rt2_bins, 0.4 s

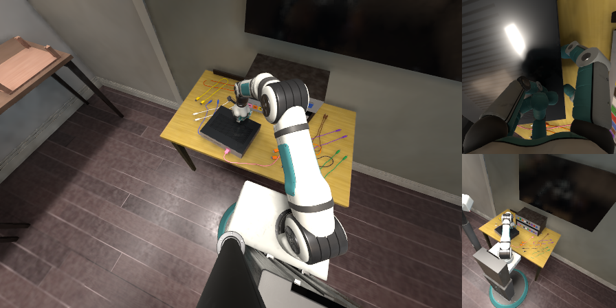R 588 384 830, 1 0 -100, 22 -97 1, 44, tips 0 12 128, 61 -22 147, 35 44 146, 14 -18 84, 16 10 107. Base. Camera 0 212 1637, 39 16 -91, 37 -93 0

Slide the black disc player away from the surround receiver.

0 105 130 128 128 129 143 153 128 128 128 138 131 127 135 144 127 128 128 128 128 128 128 128 128 128
